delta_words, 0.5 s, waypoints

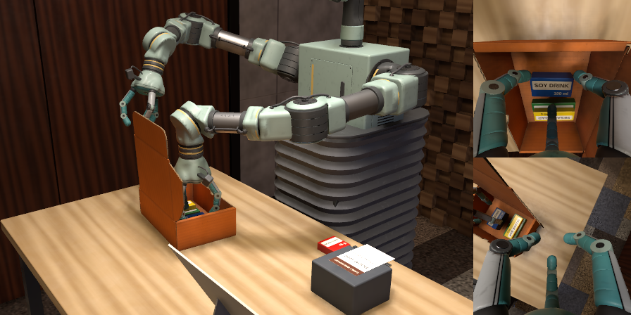R -277 429 1477, -24 87 -44, -53 26 81, 44, tips 0 -30 147, 26 15 146, -26 15 147. L -115 598 1259, 0 100 0, -51 0 -86, 78, tips 0 47 147, 40 -23 147, -41 -24 147. Base. Camera 657, 0 34 94, 100 1 0

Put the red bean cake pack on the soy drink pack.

R right 0 close 1i500500500m501500500 L up 56 tipaway 0 close 1t500499500i500500500m500500500 B500500500
